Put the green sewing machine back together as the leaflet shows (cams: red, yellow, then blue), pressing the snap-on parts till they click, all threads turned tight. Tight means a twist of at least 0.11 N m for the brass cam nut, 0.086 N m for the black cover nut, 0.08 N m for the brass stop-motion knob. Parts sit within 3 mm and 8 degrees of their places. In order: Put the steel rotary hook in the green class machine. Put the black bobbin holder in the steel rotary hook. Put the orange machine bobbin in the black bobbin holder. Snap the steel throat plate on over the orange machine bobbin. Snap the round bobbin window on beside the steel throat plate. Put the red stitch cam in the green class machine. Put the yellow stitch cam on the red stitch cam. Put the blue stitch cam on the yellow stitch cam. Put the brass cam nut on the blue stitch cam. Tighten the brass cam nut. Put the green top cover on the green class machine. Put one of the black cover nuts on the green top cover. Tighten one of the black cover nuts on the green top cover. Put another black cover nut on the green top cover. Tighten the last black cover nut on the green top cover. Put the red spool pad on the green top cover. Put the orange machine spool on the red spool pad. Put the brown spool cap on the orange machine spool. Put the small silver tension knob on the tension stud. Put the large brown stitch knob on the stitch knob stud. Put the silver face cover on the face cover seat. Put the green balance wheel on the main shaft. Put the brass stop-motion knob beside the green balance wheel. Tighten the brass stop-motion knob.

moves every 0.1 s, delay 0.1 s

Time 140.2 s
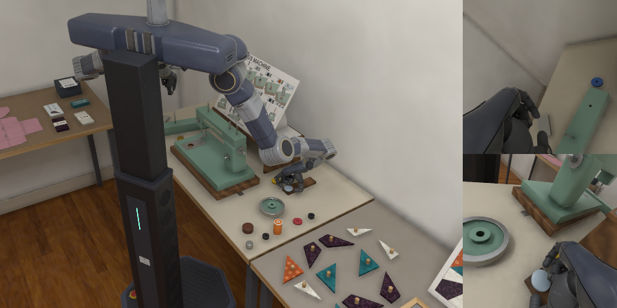C534 R559775588490598481411500545029t516516607i516577608m506544574r490540566l479539560e538697542 L431724706500600500488500401012t517472606i518434608m506456574r490460566l478461559e355670647

R500500500i500497500r499500500
Rt500504499i500495500r499500500
Rt501503500r500500501
Ri501495500
Ri501495500
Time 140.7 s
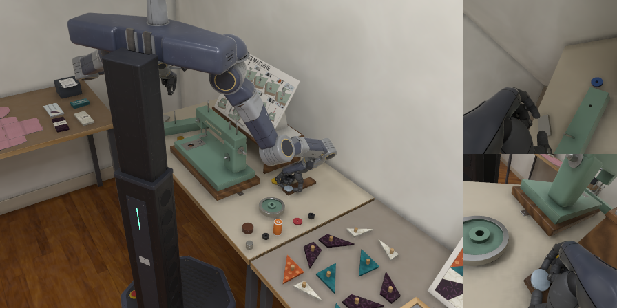C534 R559775589490598481411500545020t517522606i517570608m506544574r490540566l479539560e538697543 L431724706500600500488500401012t517472606i518434608m506456574r490460566l478461559e355670647

Rt499498500i500499500
Rt499500499i500497499m500500499r500500498l500500499
Rt500503499i500497498m500500497r500500497l501500497
hold
Rt501504499i501496499m500500497r500500497
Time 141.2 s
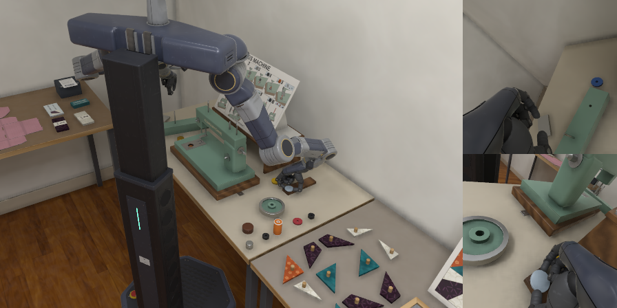C534 R559775589491598481411500545019t516522606i517568607m506544573r490540565l479539559e538697543 L431724706500600500488500401012t517472606i518434608m506456574r490460566l478461559e355670647

Rm500500497r500500497l500500498
Rm500500497l500500498
Rm500500497r500500497l500500498
Rm500500497r500500497l501501498
R500498499
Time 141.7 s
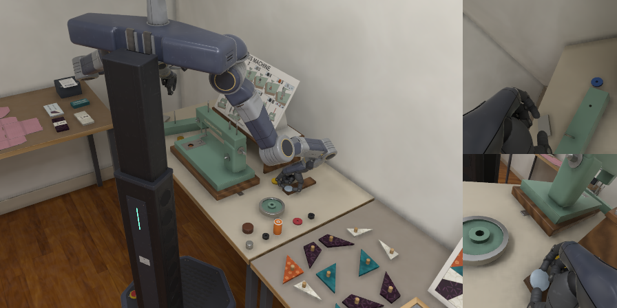C534 R559775589491598481411500545017t517524606i518568608m506544568r490540561l479539555e538697543 L431724706500600500488500401012t517472606i518434608m506456574r490460566l478461559e355670647

R500496499m500500497r500501498l500501498
R499492499
R498487499e500499492
R496480501500501498500m500501500r499501499l500501499e496500488
R494472503501503497500
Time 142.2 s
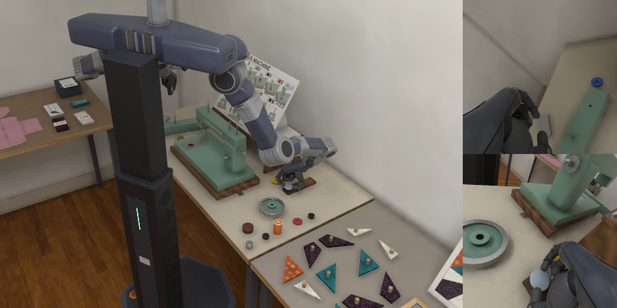C534 R559770589491598481411501545017t518524606i517569608m506544564r490541558l479541553e537697539 L431724706500600500488500401012t517472606i518434608m506456574r490460566l478461559e355670647

R488465506501504496500
R483461510501505494500
R478459514501505493500
R475459518501506494500
R472462520501506494500
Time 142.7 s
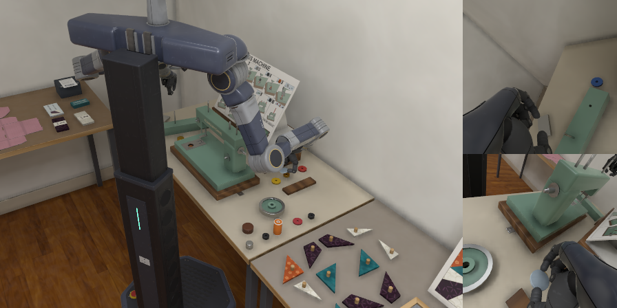C534 R550750595500599484416509553017t518524606i517569608m506545565r490541557l478541552e525701534 L431724706500600500488500401012t517472606i518434608m506456574r490460566l478461559e355670647

R471464521501506495500e489505504
R470465522502507495500
R467467523502507496500
R466469523502509497500
R466470523502510497500
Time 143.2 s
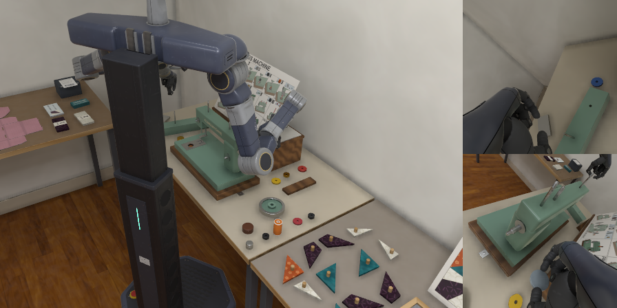C534 R536732606508599486423515563017t518524606i517569608m506545565r490541557l478541552e520704537 L431724706500600500488500401012t517472606i518434608m506456574r490460566l478461559e355670647

R464472523503511497500
R462475523504512498500
R461477523504513499500
R461478523504514499500
R459481522504515500500e508500517
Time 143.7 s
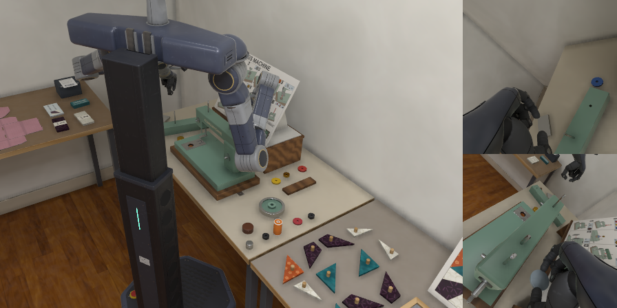C534 R516717620510599489440515578017t518524606i517569608m506545565r490541557l478541552e518706545 L431724707500600500488500401012t517472606i518434608m506456574r490460566l478461559e355670647

R458484521505515500500
R457487520505516501500
R456490519505517501500
R456495517505517502500
R456499515505517503500
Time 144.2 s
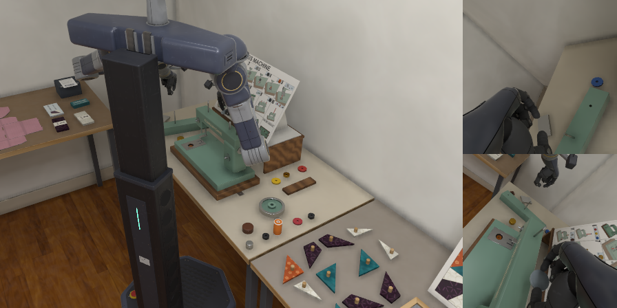C534 R492709632508599494466508594017t518524606i517569608m506545565r490541557l478541552e521706557 L431724707500600500488500401012t517472606i518434608m506456574r490460566l478461559e355670647

R457504513505517503500
R459508511506517503500
R462513508505517503500
R464516505505517503500
R468519504505517504500e489500512
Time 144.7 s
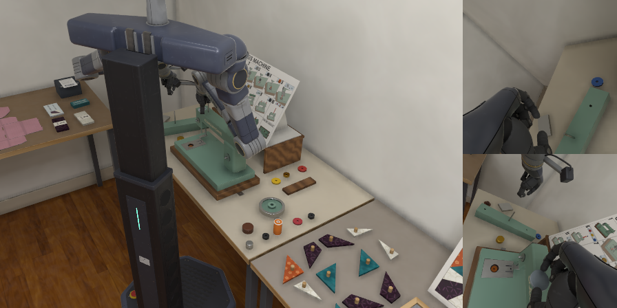C534 R467714640503600502501498600017t518524606i517569608m506545565r490541557l478541552e515706571 L431724707500600500488500401012t517472606i518434608m506456574r490460566l478461559e355670647

R471523503504517505500
R475526502504517504500
R479528500503517504500t499501500i501494498r500501500
R483529500503518505500
R487530500503518505500
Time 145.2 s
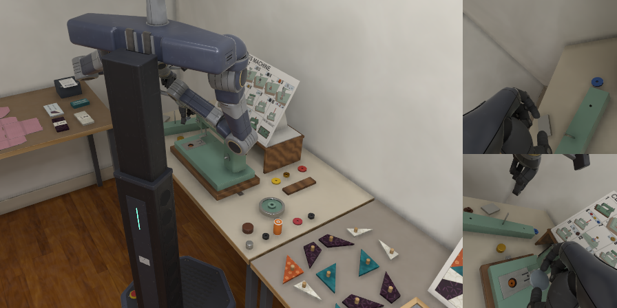C534 R452728642497600509534493594017t518524607i518568608m506545565r490542557l478541552e508706575 L431724707500600500488500401012t517472606i518434608m506456574r490460566l478461559e355670648

R491530501503517505500
R495531503502517505500
R499530505501517505500
R503529506501517505500
R507528507501517505500
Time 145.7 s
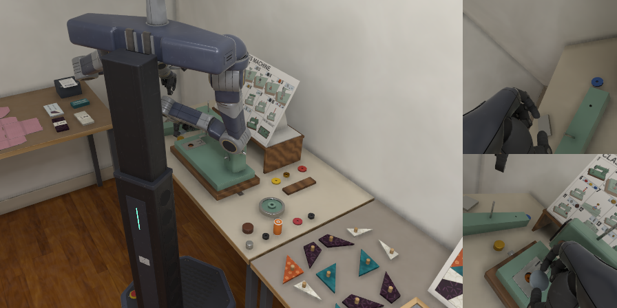C534 R449743644493599514561493579018t517524607i518568608m506545565r490542557l478541552e504706577 L431724707500600500488500401012t517472606i518434608m506456574r490460566l478461559e355670648

R509526509501517505500
R511522511500515504500e497496510
R512518511500512504500e499496510
R510514508500508503500
R507509505500505501500
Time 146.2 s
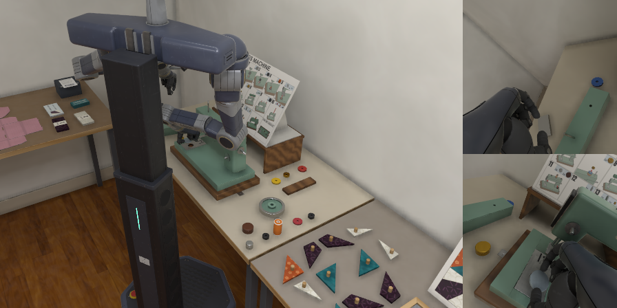C534 R453757650489598517581499558018t517524607i518568608m506545565r490542557l478541552e502705581 L431724707500600500488500401012t517472606i518434608m506456574r490460566l478461559e355670648

R503503502
R502500501500501500500
hold
hold
R503501500
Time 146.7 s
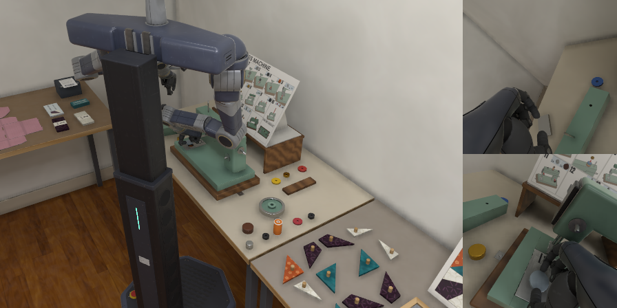C534 R455760652489598518584499554018t517523607i518567608m506545565r490542557l478541552e501704582 L430724706500600500488500401012t517472606i518434608m506456574r490460566l478461559e355670648

R504502500
R505504501
R505505501499500501500
R505505501
R506506501
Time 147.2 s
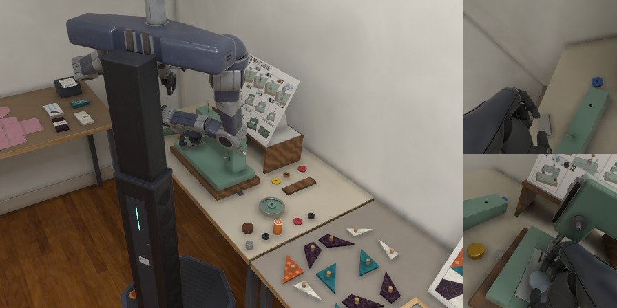C534 R455761652489598518584499554018t517523608i517567608m506545565r490542557l478541552e501704582 L430724706500600500488500401012t517472606i518434608m506456574r490460566l478461559e355670648

R506507501
Ri500498498
Rt500501499i500499499
Rt500499500i500501500
R506507501t500498500i500503501
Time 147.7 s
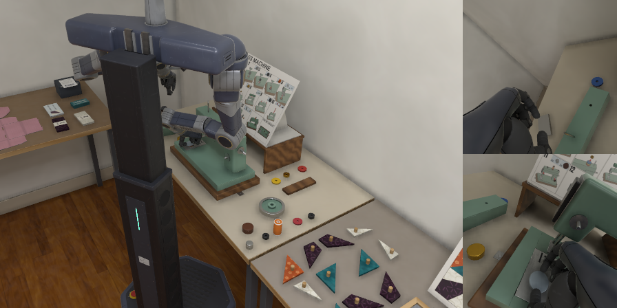C534 R455761652491598520584497554018t518522608i517566608m506545565r490542557l478541552e501704582 L430724706500600500488500401012t517472606i518434608m506456574r490460566l478461559e355670648

R506507501497500503500t499497499i500505500
Rt499496500i499507501
Rt498494499i498514500m500499504r500499504l500500502
Rt499498499i498516500m500499507l501498505
Ri498516500m500499507l500499504
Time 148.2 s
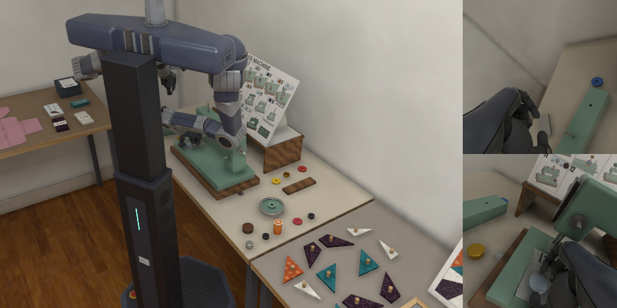C534 R455761652490598520584498554023t517517608i517566607m506545566r490542558l478541552e501704582 L430724706500600500488500401012t517472606i518434608m506456574r490460566l478461559e355670648

R508505502i498516501m500500505r500500502
Ri498516502m500500503r500500502l500500502
Ri498516502r500500502
Ri498517502r500500502
Ri498517501r500500502l500500501
Ri498517501l500500501
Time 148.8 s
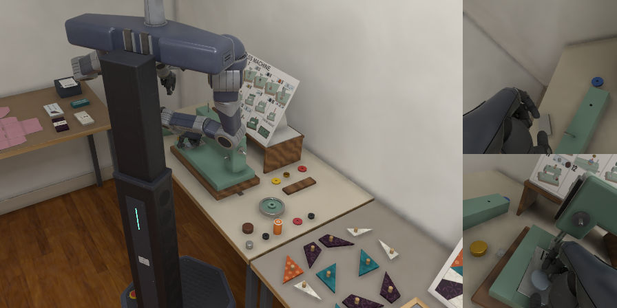C534 R454762651490598519584498555027t516517607i517574607m506544574r490541564l478540558e501704582 L430724706500600500488500401012t517472606i518434608m506456574r490460566l478461559e355670648

hold
R511501504i498517500r500499501
R511498504i498518500l501499501
R510496504
R508496503i498518499
R507498503i498517499
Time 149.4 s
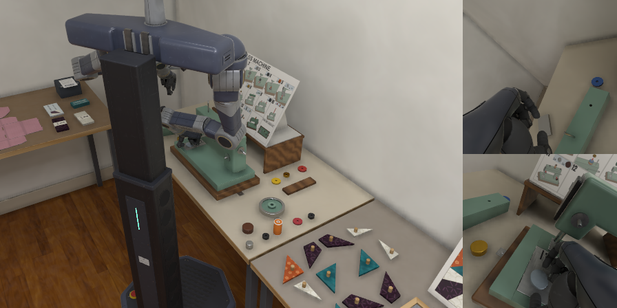C534 R454761651489598518584499555028t516517607i516577608m506544574r490540566l479539559e501704582 L430724706500600500488500401012t517472606i518434608m506456574r490460566l478461559e356670648

R505500503
R506503503
R507506503i499512500
R509506504
R510506505i499509500
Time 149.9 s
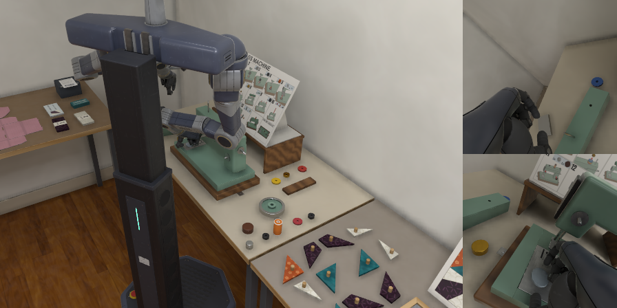C534 R453761650490598519584498554031t516517607i515582607m506544574r490540566l479539559e500704582 L430724706500600500488500401012t517472606i518434608m506456574r490460566l478461559e356670648

R511506506i499508501
R512506506t500504500i500499501
Rt501505500i501494501
Ri501495500
Ri500496500
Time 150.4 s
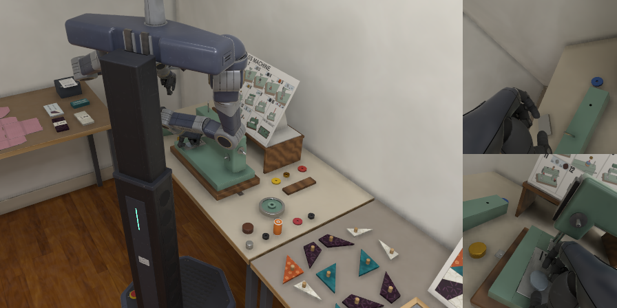C534 R454761651491598520584497554023t517521607i517573607m506544574r490540566l479539559e500704582 L430724706500600500488500401012t517472606i518434608m506456574r490460566l478461559e355670648

Rt500502500i500499501
hold
hold
Ri500500501
Rt500502499i499503501
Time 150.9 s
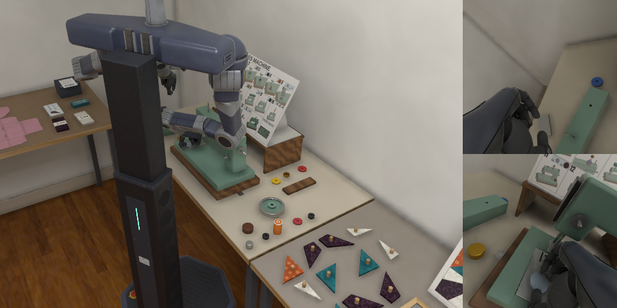C534 R455761652491598520584497554017t517523607i517567607m506544574r490540566l479539559e501704582 L430724706500600500488500401012t517472606i518434608m506456574r490460566l478461559e355670648

Ri499504501
Ri499506502
Rt500502500
Rt500502500i499506502
Ri499506501
hold
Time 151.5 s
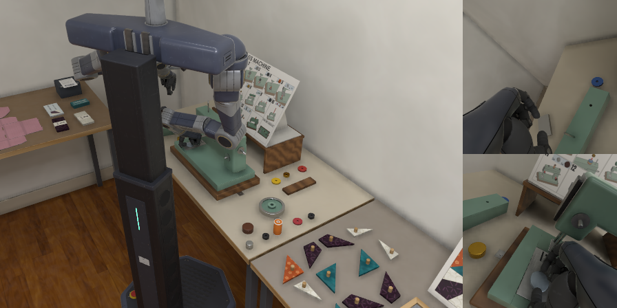C534 R454762652490598519584498554016t517524607i517568608m506544574r490540566l479539559e501704582 L430724706500600500488500401012t517472606i518434608m506456574r490460566l478461559e355670648

R506505502
Ri499506501
Rt500497500i499509500
Rt498491501i498515500
Rt498491500i498517499
Rt499495500i498518500
Ri498517500
Rt501500500
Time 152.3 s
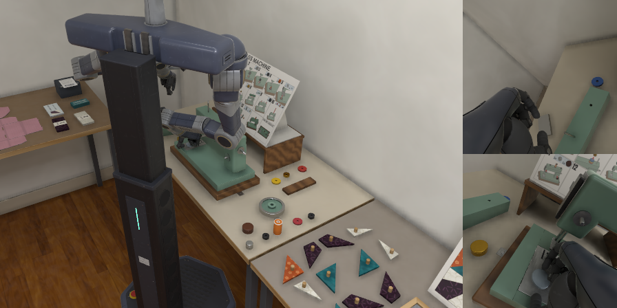C534 R453762651490598519584498555027t515516607i517573606m506544574r490540566l479539559e500704582 L430724706500600500488500401012t517472606i518434608m506456574r490460566l478461559e355670648

Ri498515500
Ri498515500
Ri498516501
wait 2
R511499505i498515500
R512497505
R511495505
